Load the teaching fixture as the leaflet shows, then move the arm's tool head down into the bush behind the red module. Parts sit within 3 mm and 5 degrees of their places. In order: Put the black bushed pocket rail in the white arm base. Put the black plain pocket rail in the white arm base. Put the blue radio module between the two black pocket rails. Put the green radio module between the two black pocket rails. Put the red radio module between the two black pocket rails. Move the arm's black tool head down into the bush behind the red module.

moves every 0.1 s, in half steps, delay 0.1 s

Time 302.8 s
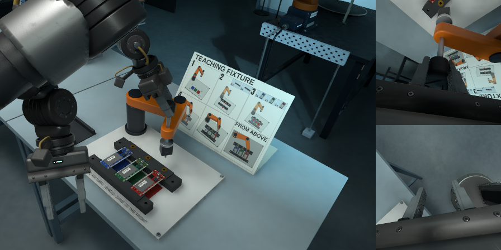C538 R451632340517586453406500467050e473528345 L500621420550587495510500599034e426536465

L498526482
L500528493
L501520498
hold
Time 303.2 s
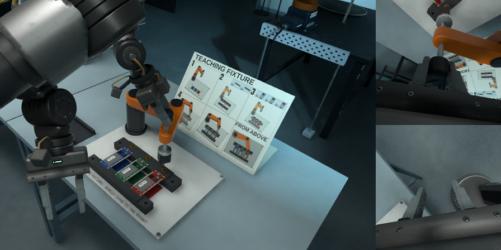C538 R451632341517586453406500467050e473528345 L499626416550586497507500600034e430538461

hold
hold
L504508501
L506516502
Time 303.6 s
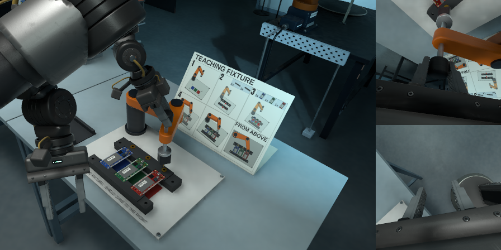C538 R451632340517586453406500467050e473528345 L499626416550586496507500600034e430538461

L506522502
L503526502
L502528501e506514499
L500528500
